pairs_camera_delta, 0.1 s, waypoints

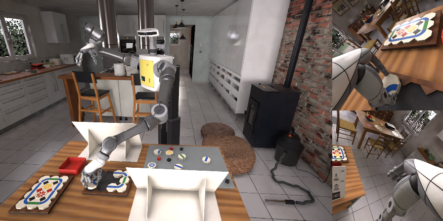R -573 -343 1299, -1 93 37, -80 22 -56, 104, tips 9 -10 133, 25 112 135, 7 113 135, -11 113 131. L -399 388 949, -6 95 32, 70 -19 69, 31, tips 13 -17 134, 16 -81 135, 7 -48 68, -11 -46 60. Base. Camera 1609, 1 -93 -37

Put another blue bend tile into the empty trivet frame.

R: position x=+0 y=+0 z=+0 rotation rx=-0.1 ry=+0.0 rz=+0.0 | L: position x=+0 y=+10 z=+4 rotation rx=+0.5 ry=-0.7 rz=+0.0 grip=-15 thumb thumb_x=+1 thumb_y=-9 thumb_z=-1 index index_x=+1 index_y=+9 index_z=-1 middle middle_x=+0 middle_y=+0 middle_z=+0 ring ring_x=+0 ring_y=+1 ring_z=+0 | base forward=+0 left=+0 turn_left=+0.0
